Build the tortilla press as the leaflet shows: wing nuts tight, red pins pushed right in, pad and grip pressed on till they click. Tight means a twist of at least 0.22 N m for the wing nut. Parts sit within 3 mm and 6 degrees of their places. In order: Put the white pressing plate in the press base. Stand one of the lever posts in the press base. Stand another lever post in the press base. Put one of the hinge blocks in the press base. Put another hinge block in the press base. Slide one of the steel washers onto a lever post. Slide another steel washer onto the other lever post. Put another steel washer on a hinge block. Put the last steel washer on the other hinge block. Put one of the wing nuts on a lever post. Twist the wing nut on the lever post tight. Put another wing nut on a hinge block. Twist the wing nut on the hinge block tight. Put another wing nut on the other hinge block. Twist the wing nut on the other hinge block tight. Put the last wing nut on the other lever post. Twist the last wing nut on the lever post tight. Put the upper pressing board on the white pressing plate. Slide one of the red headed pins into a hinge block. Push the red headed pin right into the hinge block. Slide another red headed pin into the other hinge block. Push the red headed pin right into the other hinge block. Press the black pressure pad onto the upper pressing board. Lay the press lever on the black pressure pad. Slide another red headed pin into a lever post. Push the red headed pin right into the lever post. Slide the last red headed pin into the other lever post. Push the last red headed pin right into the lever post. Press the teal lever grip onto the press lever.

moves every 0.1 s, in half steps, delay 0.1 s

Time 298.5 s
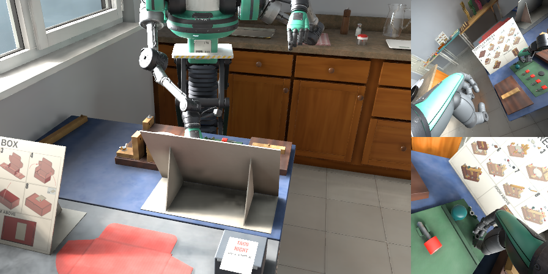C527 R494686564500600500517500401008t514533624i524556626m506557625r490540564l479539558e445615658 L577591611499600500524500597015t518474607i517432608m506457574r490460566l479460559e618592693

Rm499495498r500500497l501501497
Rr500500497
Rr500500497l500500498
Rr500500497l500500498
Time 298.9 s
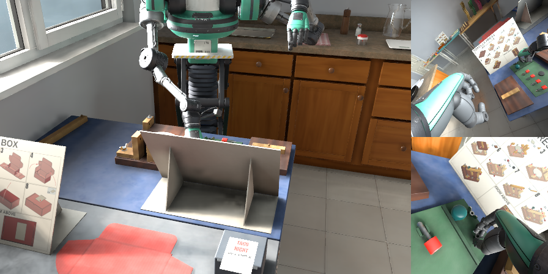C527 R494686564500600500517500401008t515534624i524556626m506557625r490540560l479540554e445616658 L577591611499600500524500597015t518474607i517432608m506457574r490460566l479460559e618592693

R497502501
R498482506500502500500r500501498l500501498
R497458516500504500500
R495440545500512500500
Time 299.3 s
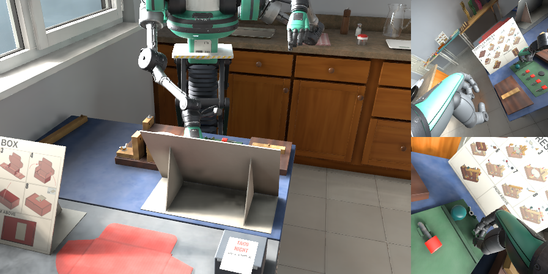C527 R494682566500600499515499401007t515535624i524557626m506557625r490541558l479541552e442617659 L577591610499600500524500597015t518474607i517432608m506457574r490460566l479460559e618592693

R490438577500520500500t500511497i499492497r499501499l500501499e444534551
R488448602500526500500
R486462614502530501500
R487470616502532501500i498494498r500501499
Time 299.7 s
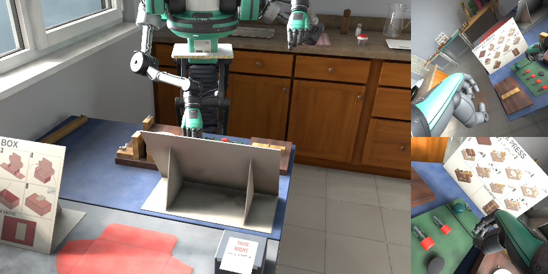C527 R491671586500600499497499400007t514534625i524556626m506557625r490542557l478542551e432625673 L577591611499600500524500597015t518474607i517432608m506457574r490460566l479460559e618592693

R487474616502532501500
R487474618502532501500e483524568
R487476618504532501500e486518565
R487478616504532501500e492516565
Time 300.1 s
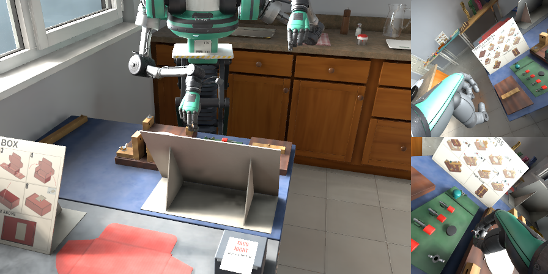C527 R488666611501600499474499403007t514534625i524556626m505557625r490543556l478542551e427631688 L577591611499600500524500597015t518474607i517432608m506457574r490460566l479460559e618592693

R487480610502530501500e497512564
R491494588502524501500e497508552
R494508559501516503500
R497514533501508503500
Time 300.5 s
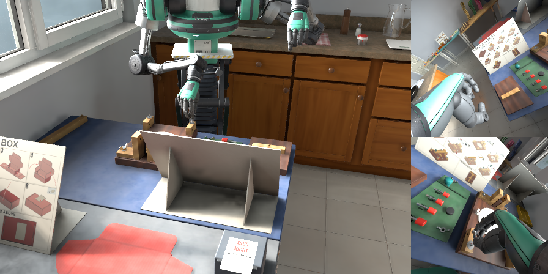C527 R486664629501600499457499410007t514534625i524556626m505557625r490543556l478542551e426632700 L577591611499600500524500597015t518474607i517432608m506457574r490460566l479460559e618592693

R498512512502504501500
hold
hold
hold
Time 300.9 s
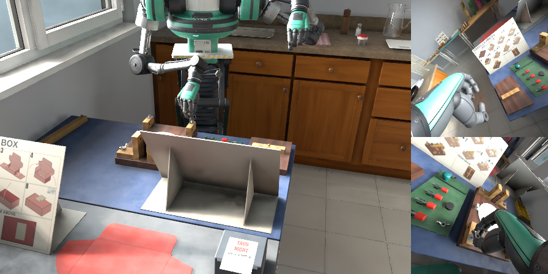C527 R486666631500600500456500410007t514534625i524556626m505557625r490543556l478542551e426633701 L577591611499600500524500597015t518474607i517432608m506457574r490460566l479460559e618592693

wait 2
R500502500
R500504500499500502500
R502506501
R502508501499500502500
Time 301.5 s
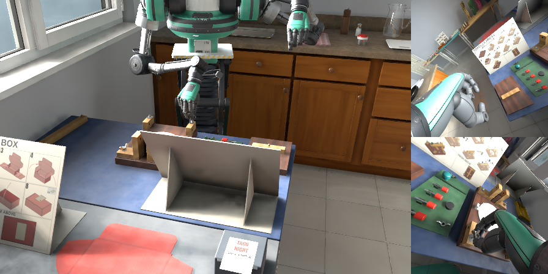C527 R486667631500600500456500410007t514534625i524556626m505557625r490543556l478542551e426633701 L577591611499600500524500597015t518474607i517432608m506457574r490460566l479460559e618592693

R500508500
R500508500
R500508500i498492497
R500508500
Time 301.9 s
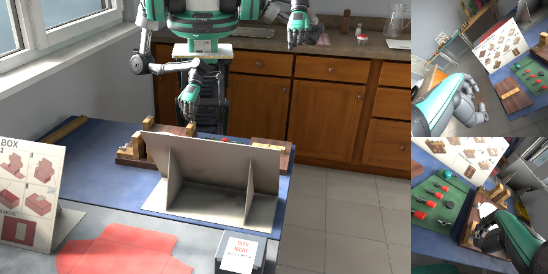C527 R486668631499600499456499410007t514534625i524556626m505557625r490543556l478542551e426633701 L577591611499600500524500597015t518474607i517432608m506457574r490460566l479460559e618592693

R500510500
R500498500
hold
hold
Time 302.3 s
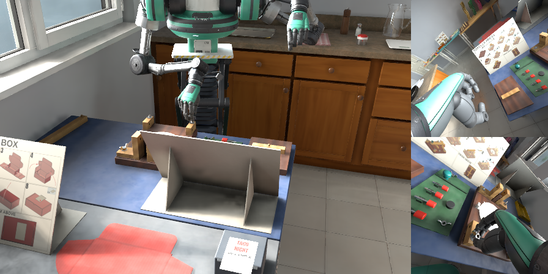C527 R486668631499600499456499410007t514534625i523556626m505557625r490543556l478542551e426633701 L577591611499600500524500597015t518474607i517432608m506457574r490460566l479460559e618592693

hold
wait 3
R499500497
R499502497
R501502498
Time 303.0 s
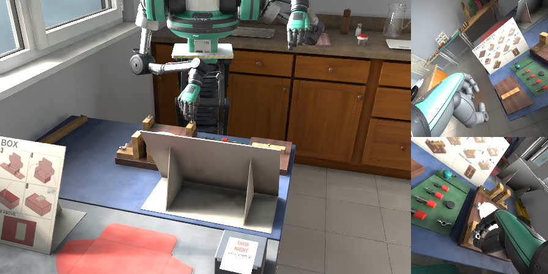C527 R486668630499600499456499410007t514534625i523556626m505557625r490543556l478542551e426633701 L577591611499600500524500597015t518474607i517432608m506457574r490460566l479460559e618592693

R504502501
R503500503
R501500504
R496500505
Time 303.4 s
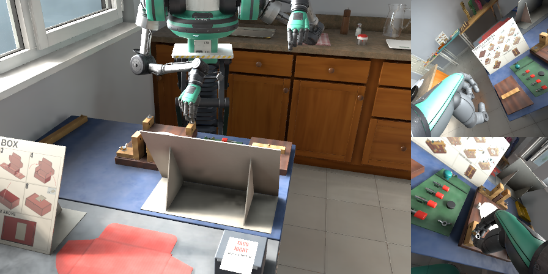C527 R486669631499600499456499410007t514534625i523556626m505557625r490543556l478542551e427633701 L577591611499600500524500597015t518474607i517432608m506457574r490460566l479460559e618592693

hold
R496502501
R494502498
R497500497
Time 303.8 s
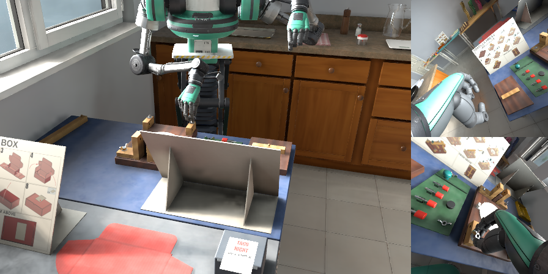C527 R486669631499600499456499410007t514534625i524556626m505557625r490543556l478542551e426633701 L577591610499600500524500597015t518474607i517432608m506457574r490460566l479460559e618592693

R499502497
R498504499
R498506499
R497508501
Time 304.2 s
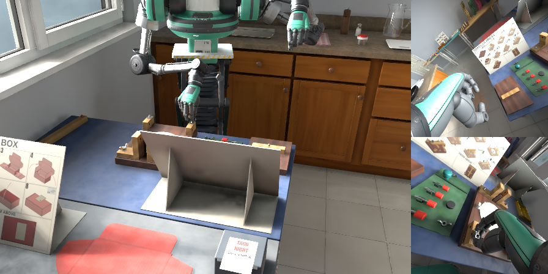C527 R486669630499600499456499410007t514534625i523556626m505556625r490543556l478542551e426633701 L577591611499600500524500597015t518474607i517432608m506457574r490460566l479460559e618592693

hold
R498498499
hold
R498500499
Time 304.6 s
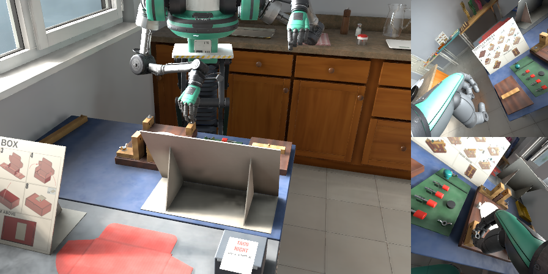C527 R486670630499600499456499410007t514534625i523556626m505556625r490543556l478542551e427633701 L577591611499600500524500597015t518474607i517432608m506457574r490460566l479460559e618592693

hold
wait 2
R497498503t501509497i499495498m500498499
Rt500503500i500499500m500499500
R497498503501500498500t500499500i500501500m500501500
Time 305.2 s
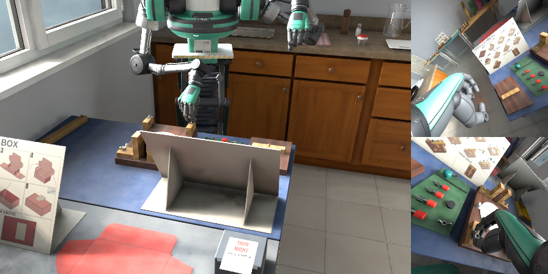C527 R486670631499600499456499410008t514534625i524557626m505557625r490543556l478542551e426633702 L577591610499600500524500597015t518474607i517432608m506457574r490460566l479460559e618592693

R496498501t500498500m500501500
Rt500498500i499501500m500502500
R498498499t500497500i499501500m500503500
R499498497t500495500i500507499m500506500r500499502l500499501
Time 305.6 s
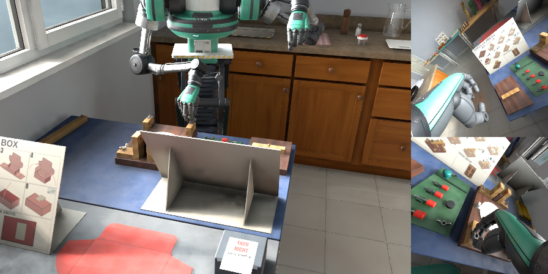C527 R485669631500600500456500410013t514531625i523559626m506559625r490543556l478542551e426633702 L577591611499600500524500597015t518474607i517432608m506457574r490460566l479460559e618592693

R500500494t501490500i500515499m500511500r500499504
R508500484t501489499i500514499m500513500r500499503l501498505
R514498473m501510500r500499506l501499504
R508498465t500497500
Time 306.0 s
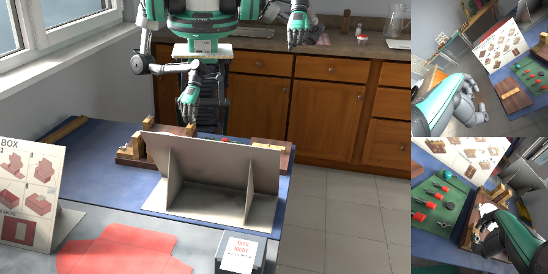C527 R487669627500600500456500410038t515520624i523574625m506573625r490541561l479539555e428633699 L577591611499600500524500597015t518474607i517432608m506457574r490460566l479460559e618592693

R499500461r500499505l500500502
R486500468500500500500r500500502
R474500476r500500502l500500502
R464500488
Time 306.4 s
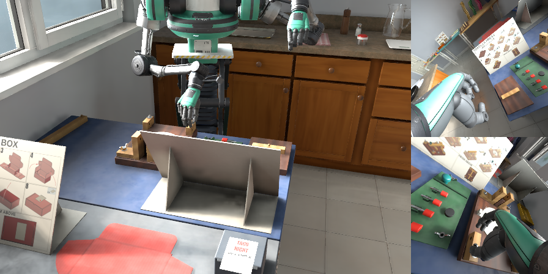C527 R485669621500600500456500410045t517515625i523575625m506575625r490540565l478539557e429632696 L577591611499600500524500597015t518474607i517432608m506457574r490460566l479460559e618592693

R462500500t498506499l500500502
R465500515t495507498
R474500527t492506498l501500501
R486500535t492504499
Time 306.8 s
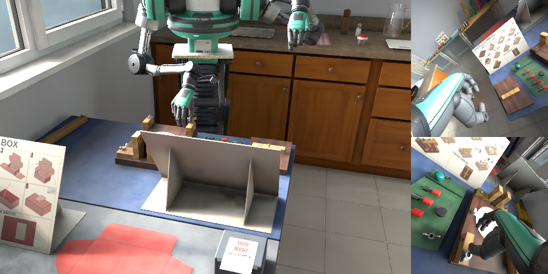C527 R479669622500600500455500411037t519522623i523575625m507575625r490540566l478539559e423632699 L577591610499600500524500597015t518474607i517432608m506457574r490460566l479460559e618592693

R500502538t492500500e485498518
R516504533
R528502522t497495501
R535500508t500494501
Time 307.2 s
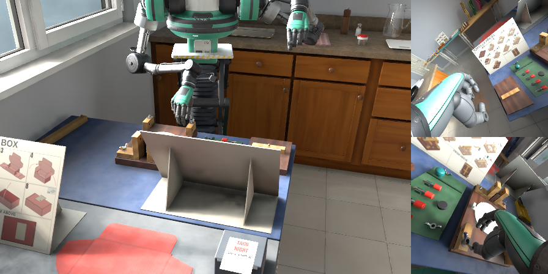C527 R481670629500600500456500410035t510524623i523575625m507575625r490540566l479539559e423632702 L577591611499600500524500597015t518474607i517432608m506457574r490460566l479460559e618592693

R536500493t502494501
R528500480t504494501
R518500472t505495501
R505500468t506498501
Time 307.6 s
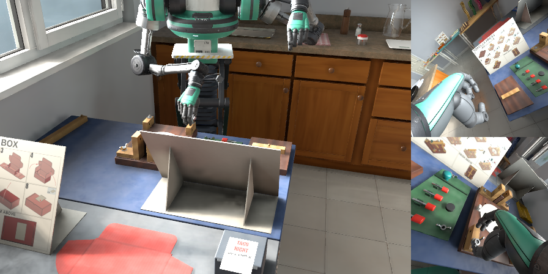C527 R487670626500600500456500410044t510516624i523575625m507575625r490540566l479539559e429633699 L577591611499600500524500597015t518474607i517432608m506457574r490460566l479460559e618592693

R493498466t507501500
R478498471t507504500
R469498481t505507500
R463500496t502509500
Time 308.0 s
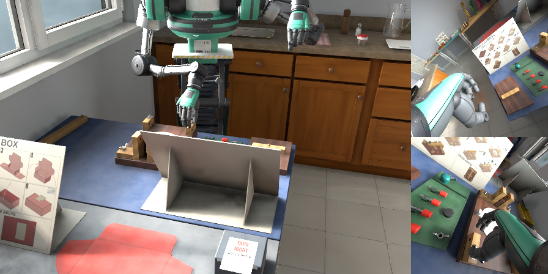C527 R484670620500600500456500410047t519512625i523575625m507575625r490540566l479539559e428633697 L577591611499600500524500597015t518474607i517432608m506457574r490460566l479460559e618592693

R463500508t498510499e466494512
R469500523t494509499
R478502533t492507499
R492502535t491503499
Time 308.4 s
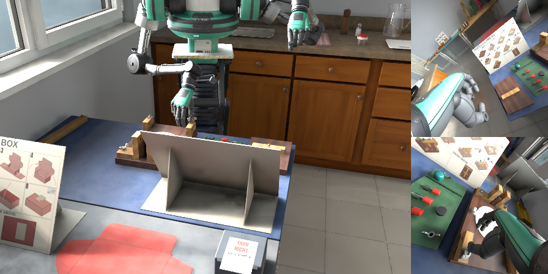C527 R479669623500600499455500411035t523524624i523575625m507575625r490540566l479539559e423632700 L577591610499600500524500597015t518474607i517432608m506457574r490460566l479460559e618592693

R507504536t489499500
R522502529t491495500
R532502517t495493501
R534502501t498492501
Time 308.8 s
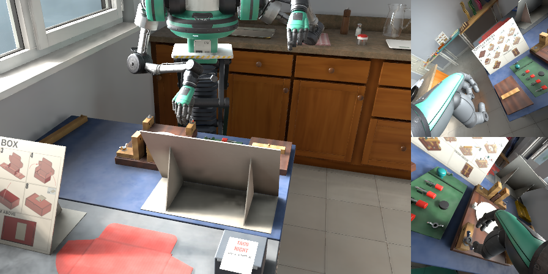C527 R482670629500600500456500410035t510525623i523575625m507575625r490540566l479539559e424632702 L577591611499600500524500597015t518474607i517432608m506457574r490460566l479460559e618592693

R531500485t501493501
R522500474t503494501
R511500468t505496501
R497500467t507498501
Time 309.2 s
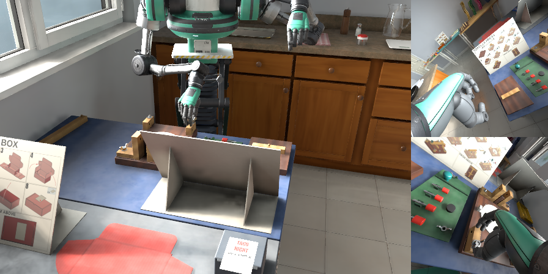C527 R487670625500600500456500410045t508514624i523575625m507575625r490540566l479539559e430633699 L577591611499600500524500597015t518474607i517432608m506457574r490460566l479460559e618592693

R483498469t508502500
R472498478t507506500e481494489
R464500488t505510500
R461500501t501512499
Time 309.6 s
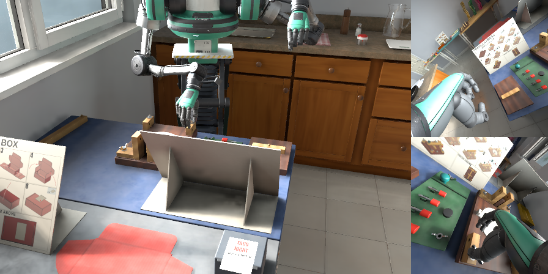C527 R483670620500600500456500410048t521511625i523575625m507575625r490540566l479539559e427632697 L577591611499600500524500597015t518474607i517432608m506457574r490460566l479460559e618592693

R463500515t496512499
R474500514t493509499
Rt492505499
Rt491502500
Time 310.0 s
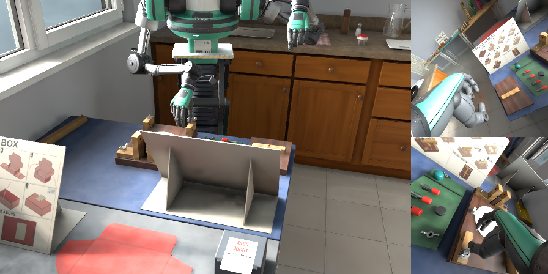C527 R479670622500600500455500410035t521525624i523575625m507575625r490540566l479539559e423632699 L577591611499600500524500597015t518474607i517432608m506457574r490460566l479460559e618592693

Rt491499500
Rt492497500
R495502507t494496500
R495502520t496494501
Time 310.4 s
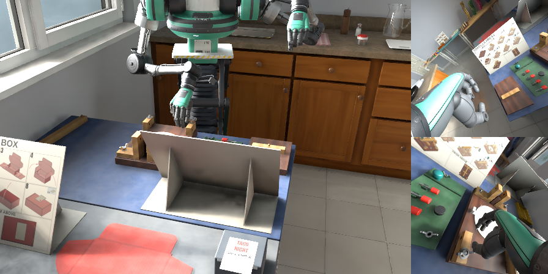C527 R478670622500600500455500410035t513525623i523575625m507575625r490540566l479539559e423632699 L577591610499600500524500597015t518474607i517432608m506457574r490460566l479460559e618592693

R500500532t498494501
R512500534t500494501
R523500525t501494500
R533500514t503494500
